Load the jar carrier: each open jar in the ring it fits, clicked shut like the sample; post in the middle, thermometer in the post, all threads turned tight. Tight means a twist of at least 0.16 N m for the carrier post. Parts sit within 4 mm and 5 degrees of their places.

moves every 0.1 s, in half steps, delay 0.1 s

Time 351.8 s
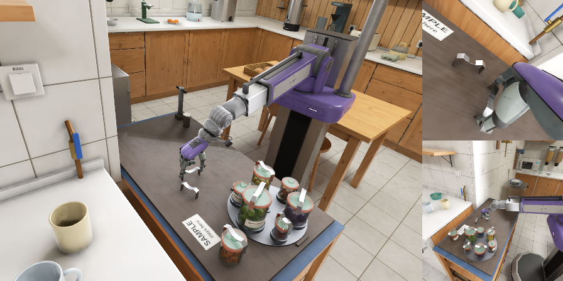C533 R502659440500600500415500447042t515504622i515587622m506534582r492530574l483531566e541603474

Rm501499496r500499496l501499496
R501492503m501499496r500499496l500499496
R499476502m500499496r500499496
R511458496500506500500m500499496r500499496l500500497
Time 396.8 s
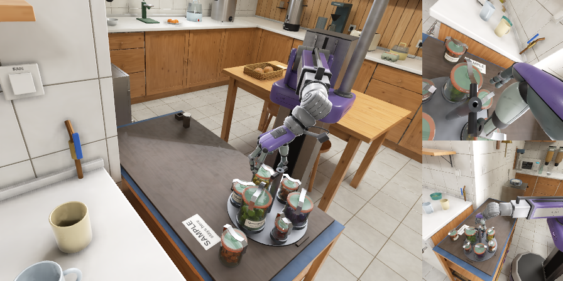C533 R559622408500600500404500473074t514500620i524589623m506589623r491531578l482532570e592572444

R514498493
R511498494
R510498493
R509500491t504495500
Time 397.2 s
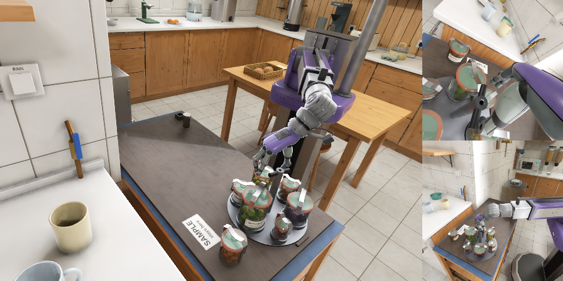C533 R562622407500600500404500473071t512503620i524589623m506589623r491531578l482532570e594572442

R509500491t505494499
R508500493t507493499
R507498494t509492499
R504498495t511491500
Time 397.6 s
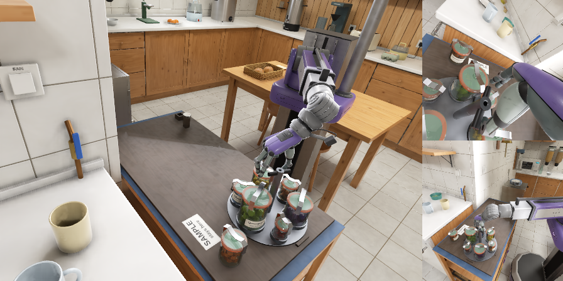C533 R563622405500600500404500473070t509504619i524589623m506589623r491531578l482532570e595573441

Rt512491500
Rt513491500
Rt514490499
Rt515490499
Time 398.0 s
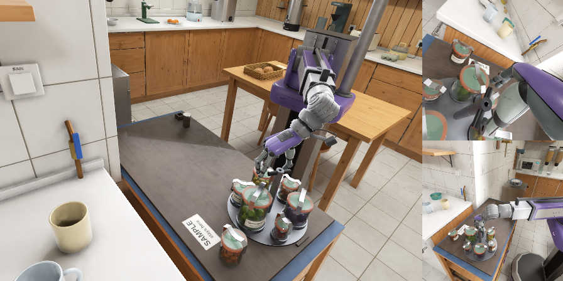C533 R563622405500600500404500472071t509503620i524589623m506589623r491531578l482532570e595573440

hold
hold
R510498493t514491499
R511498490
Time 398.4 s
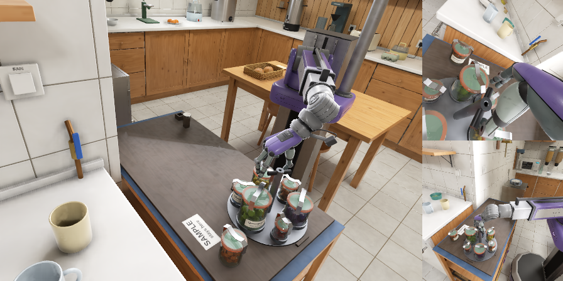C533 R563622405500600500404500472073t511501619i524589623m506589623r491531578l482532570e595573440

R512498488
R509500489
hold
hold
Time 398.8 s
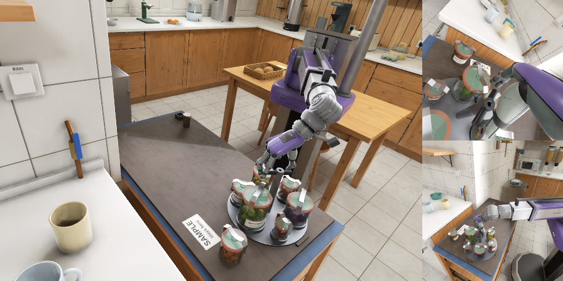C533 R564622403500600500404500472077t509497619i524589623m506589623r491531578l482532570e596573439

hold
hold
hold
Rt516496500
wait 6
Rt517496499
hold
Rt517496500
hold
hold
R492498507t514494501i500501500
R480494520t508502503i500498500m500496500
R478468521500502500500t504509503i500497500m500495500
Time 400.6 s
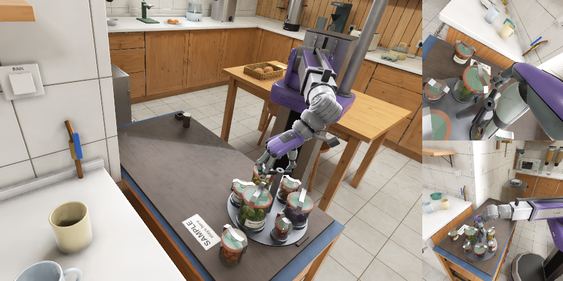C533 R564622404500600500404500472079t512496619i524589623m506589623r491531578l482532570e596572440

R474444519500500500500t500515502i500495500m500495500
R447454535500492500500t498513501i500495500
R420480552500484500500t499507500i500499500
R401498563500480500500t500505500i500495500m500495499r500500498l501500500
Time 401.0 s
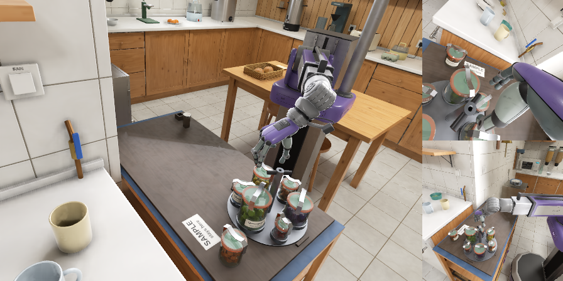C533 R557615408500600500405500470062t516507622i524585623m506584623r491531578l482532570e590566445

R401506563499480502500t500497500i500499500m500499500r500500499l500500501
R404510562499480502500t500499500
R405512560499480502500t500501500i500501500m500501500
R405514565500478500500t500504500i500501500m500501500
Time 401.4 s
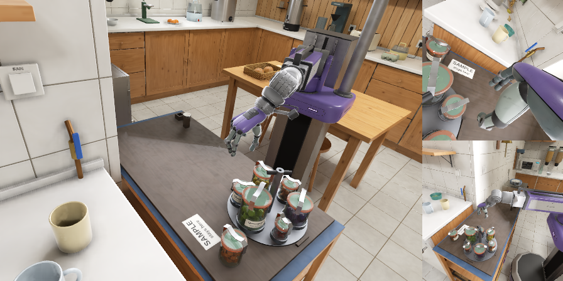C533 R537616421500600500410500456059t515508622i524582623m506582623r491531578l482532570e573567459

R408516568500478500500
R412516574499480502500
R418514579499480502500
R426514587500478500500
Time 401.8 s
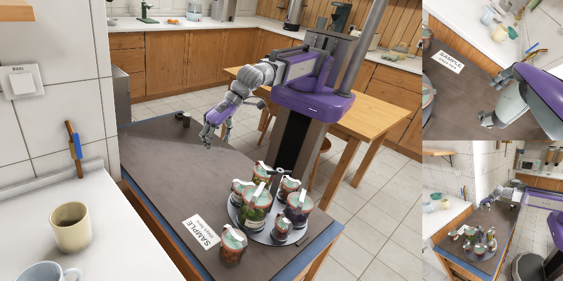C533 R518619435500600500418500442056t516512622i524583623m506583623r491531578l481532570e555570473

R434516593500478500500
R442516599499478502500
R450514602501480503500
R457514606502480501500
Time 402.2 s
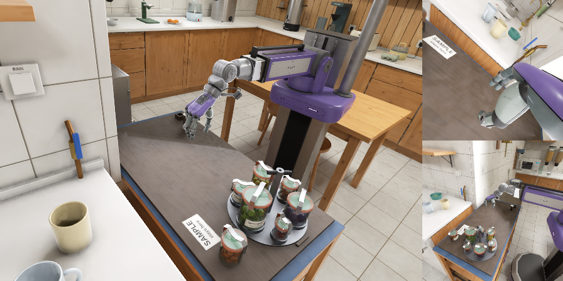C533 R504623453500600499428500430056t516512622i524583623m506583623r491531578l481532570e541573491

R465516607500480500500
R472516610500480500500
R479514611502482501500
R485512612502482501500
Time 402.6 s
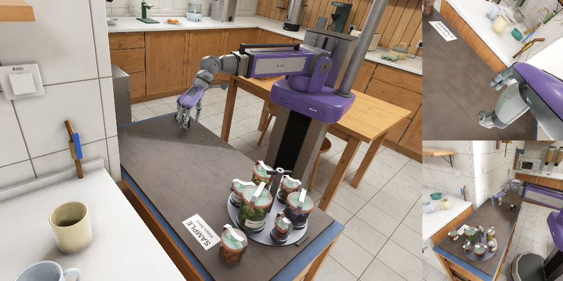C533 R496626476500600499439499420056t516512622i524583623m506583623r491531578l481532570e533576511

R488512613503482499500
R490512614501482498500
R491514612501482498500
R491516612502482501500
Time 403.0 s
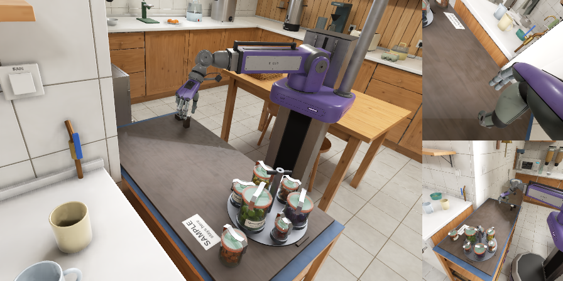C533 R493629499500600499450499413056t516512622i524583623m506583623r491531578l481532570e528578531

R492518610502482501500
R493522604503482499500
R492526595503484499500
R495528570503490499500
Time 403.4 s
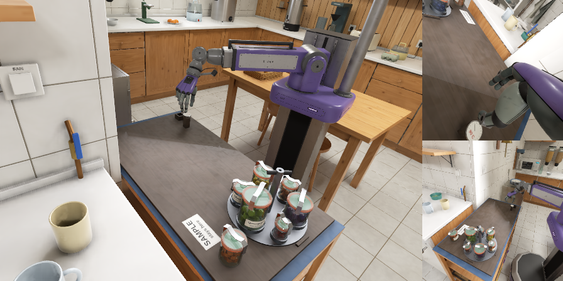C533 R491633522499600499462499407056t516512622i524583623m506583623r491531578l481532570e524581550

R497526545503494499500
R500518520
hold
hold
